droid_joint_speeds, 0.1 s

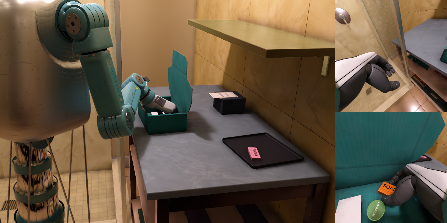R joints 6 14 -23 110 -31 -91 114, 454 -278 20, 50 5 -87, 10 -99 0, 25, tips 15 19 124, 15 73 126, 6 44 65. L joints 10 17 -50 143 -18 -110 83, 333 89 122, 15 -33 -93, -84 -53 5, 26, tips 15 -26 124, 21 -67 125, 4 -67 125. Torso joints 354. Base. Camera -660 -927 526, 81 48 -34, 51 -86 1

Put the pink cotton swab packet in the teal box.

[0.00, 0.00, 0.00, 0.00, 0.00, 0.00, 0.00, 0.69, 0.000, 0.000, 0.000, 0.000, 0.000, 0.000, 0.000, 0.000, 0.022, 0.00, 0.00, 0.00, 0.00, 0.00, 0.00, 0.00, 0.73, 0.000, 0.000, 0.000, 0.000, 0.000, 0.000, 0.000, 0.000, 0.000, 0.000, 0.000, 0.000, 0.00]
